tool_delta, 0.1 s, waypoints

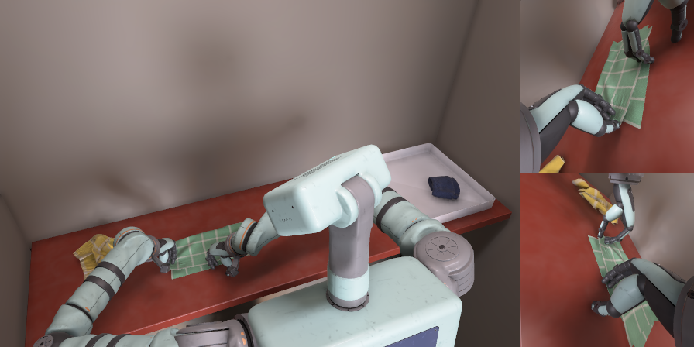R -116 936 738, -1 100 0, -82 -1 57, 35, tips 12 16 104, 18 62 105, 3 64 105. L -260 935 755, 0 100 1, -34 1 -94, 8, tips 13 -28 104, 18 -50 105, 3 -48 105. Base. Camera 947, -1 63 77, 100 1 0

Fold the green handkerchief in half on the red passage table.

R499500503501500500497t501505500i499497500m501500501 L498501506499500500497t500497500i500497500m500504500 B500500500
